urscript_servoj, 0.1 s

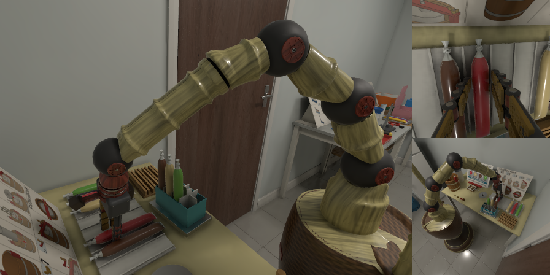R joints -23 35 17 79 -22 44 167, 714 208 42, 22 -20 -96, 74 -60 29, 37. Torso joints 84. Base. Camera 392 662 540, 15 -92 -37, -98 -19 7
servoj([-0.3987, 0.6023, 0.2986, 1.3705, -0.3909, 0.7748, 2.9198])
rq_move(183)
set_torso([0.084])
set_base([0.000, 0.000, 0.0000])

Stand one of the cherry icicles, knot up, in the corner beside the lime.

servoj([-0.3965, 0.5997, 0.2996, 1.3733, -0.3836, 0.7682, 2.9146])
rq_move(254)
set_base([0.000, 0.000, 0.0001])
